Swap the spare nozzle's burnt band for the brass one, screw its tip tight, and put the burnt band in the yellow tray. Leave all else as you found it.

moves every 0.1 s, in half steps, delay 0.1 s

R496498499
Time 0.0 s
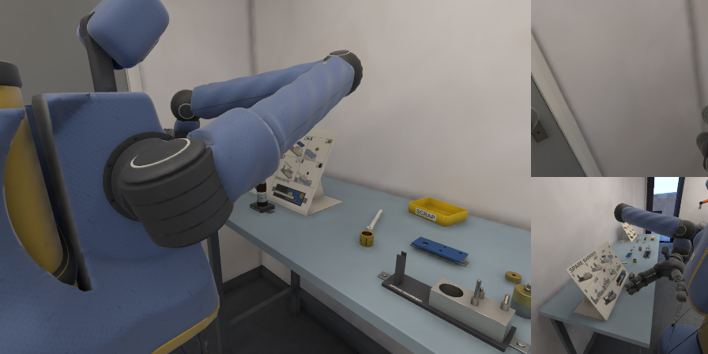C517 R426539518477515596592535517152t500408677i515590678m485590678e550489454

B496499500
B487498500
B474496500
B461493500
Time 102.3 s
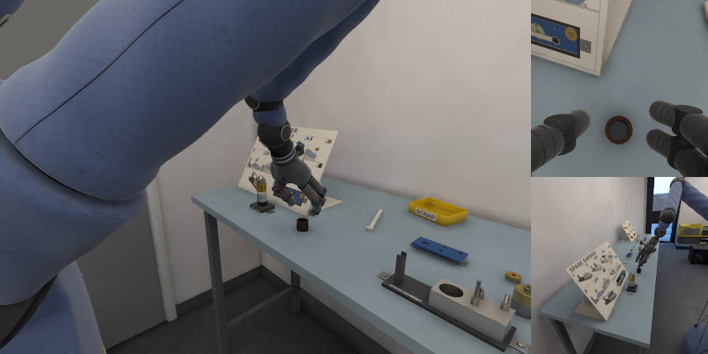C517 R524578440530585543582500443056t500460676i515538678m485538678e543451321

hold
hold
hold
R496506501t500504500i500496500m500496500
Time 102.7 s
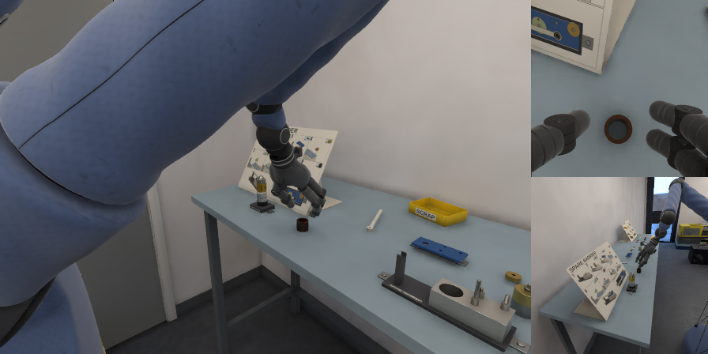C517 R524579440531585544582499443056t500460676i515538678m485538678e543452321

R496514501t500505500i500495500m500495500
R496526501i500495500m500495500
R496536501502500500500t500502500i500499500m500499500
R494540501t500505499i500496499m500496499
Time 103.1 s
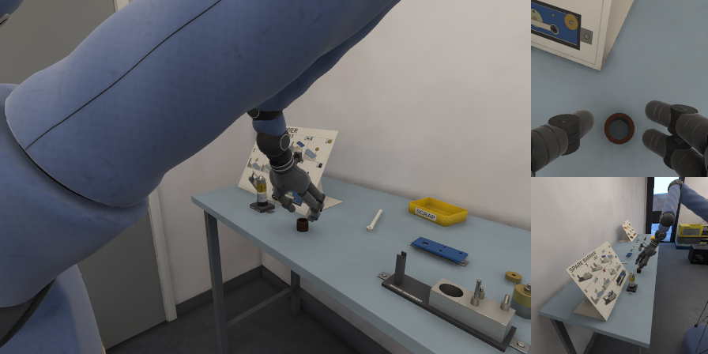C517 R524584440531584544582500443047t500464676i515534678m485534678e546455324

R496536499t500501500i500499500m500499500e514524512
R496524499t500504499i500496499m500496499e509516509
R496516499t500500501i500501500m500501500e509514505
Rt500503500i500498500m500498500
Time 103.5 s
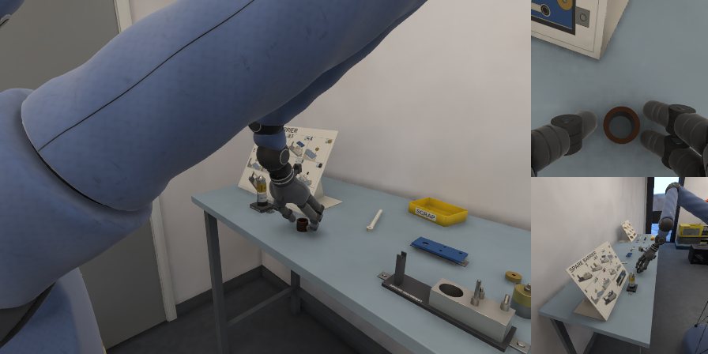C517 R523590440531584544582500443041t500467676i515531677m485531677e547458327

R498500500t500502501i500498501m500498501
Rt500502499i500499500m500499500
Rt500505499i500496500m500496500
Rt500509498i500493499m500493499
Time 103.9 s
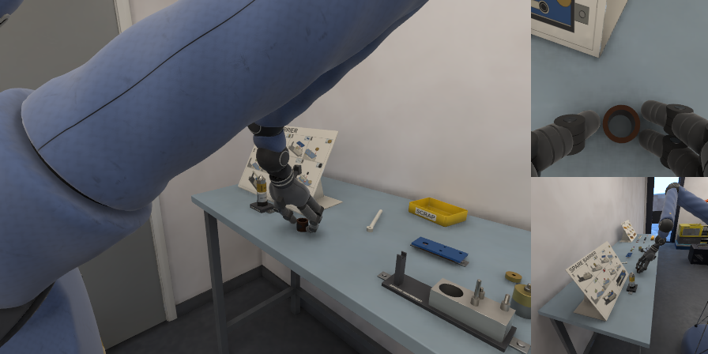C517 R523591440531584544582500443038t500470676i515530678m485531678e547458327

Rt500509498i500493499m500492499
Rt500507498i500494498m500493498
Rt500505499i500495499m500494499
Rt500506499i500495499m500494499
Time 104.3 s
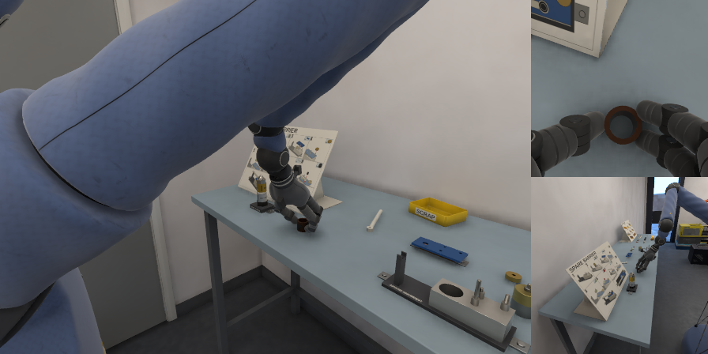C517 R523591440531584544582500443027t500476675i515525677m485526677e547458327

Rt500503500i500498500m500497500
Rt500504499i500497500m500496500
hold
Rt500505498i500496499m500495499
Rt500506498i500495498
R498494500t500507498m500494499
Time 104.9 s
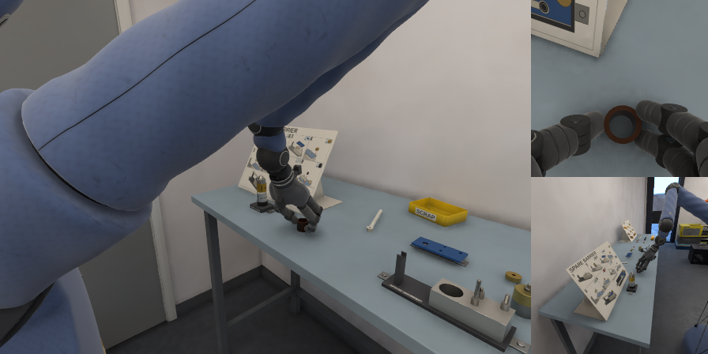C517 R523591440531584544582500443027t500476676i515525678m485526677e547458327

R498484500t500508498i500494499m500493499
R498464500t500506498i500495499m500494499
R498440500t500505499i500497500m500495499
R499424494500504498500e480462463
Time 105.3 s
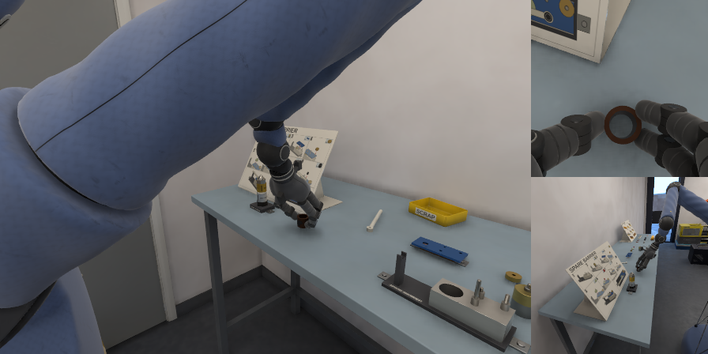C517 R524586440531584544582500443026t500476676i515524678m485525678e546457325

R506418487501510496500i500496499e472454464
R509422480505518491500t500506498e466450477
R514434476506526487500t500507497i500495498m500494498e458448500
R516446473507532483500t500508497i500494498m500493498e451446522
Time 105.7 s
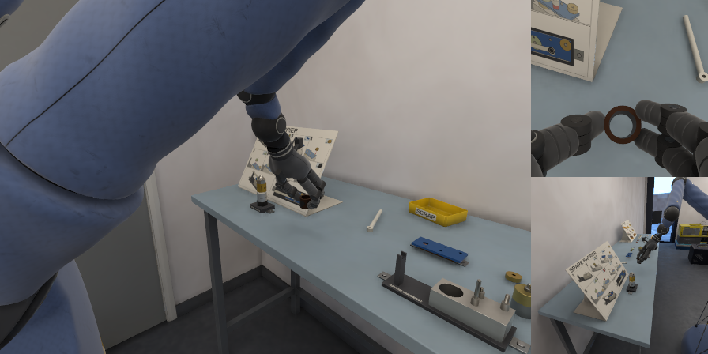C517 R526570437538582543576499436027t500476676i515524678m485526678e540447319

R518452471507534483500e446446531
R519452469509534480500t500508498m500492498e443448535
R519450469509534480500e439450538
R519452467507534483500e436454542
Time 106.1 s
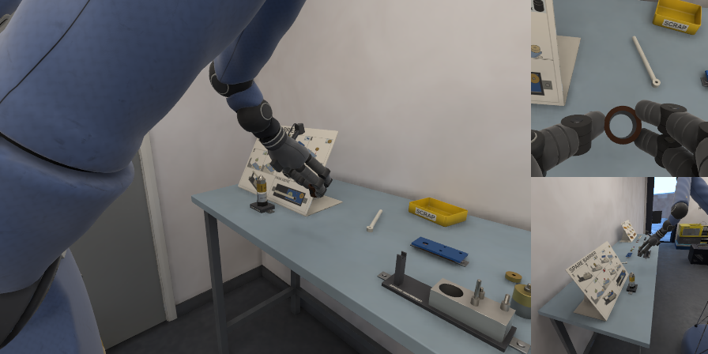C517 R531559430557573537559495419026t500476676i515524678m485525678e529435323

R519450467507536483500
R519450469507536481500
R522452470507534481500e409446554
R521452468507534481500e395442553
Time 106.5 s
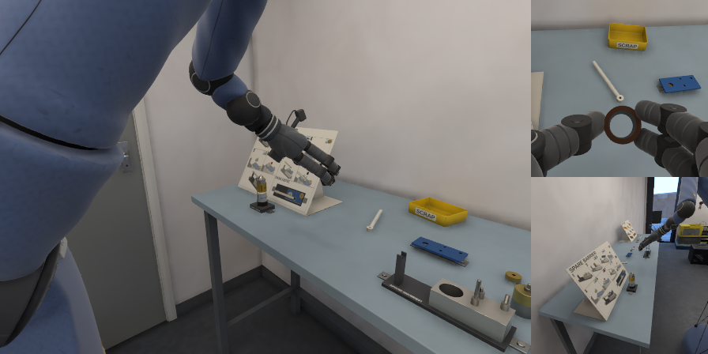C517 R536549423573563525536496407026t500476676i515524678m485525678e515425331

R519448469509534480500e403454551
R518454471507532483500e404462549
R516462475506528485500e416470543
R511470480504522489500e447486535
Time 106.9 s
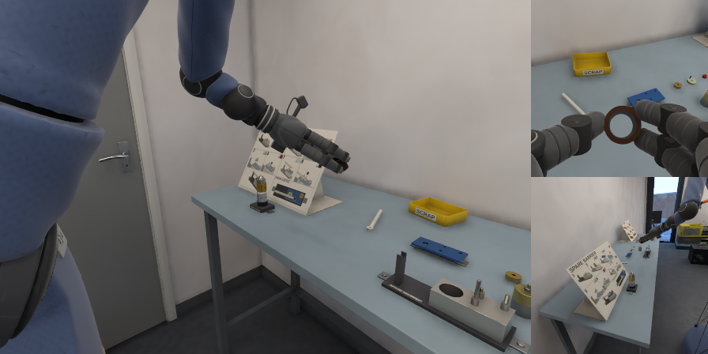C517 R541539416584552510513499401026t500476676i515524678m485525678e494414340

R508480487503516493500e475496522
R505488493501508496500t500507498i500495499m500493498
Rt500506498i500496499m500494498
Rt500507497m500493498
